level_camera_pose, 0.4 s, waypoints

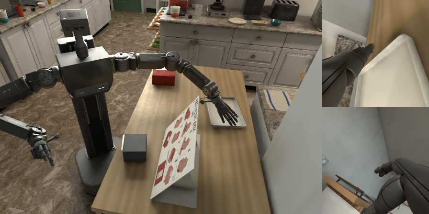R -436 749 550, 56 40 -73, 19 -91 -36, 81, tips 12 -10 103, 20 87 105, 5 90 105, -8 34 55, -18 33 50. L 399 861 953, 38 92 3, -41 14 90, 24, tips 47 -87 63, 23 -120 81, 4 -127 89, -15 -121 82, -34 -103 71. Base. Camera 1757, 2 63 77, 100 -3 0
R391687387556540427519409464081t500500500i500500500m500500500r500500500l500500500 L600715488538592503459514590024t500500500i500500500m500500500r500500500l500500500 B500500500

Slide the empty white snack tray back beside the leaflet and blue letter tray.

R391687388t500500501i500501499r500500499 L603715528541591508447516584024t500500499i500501500m500498496l500499499
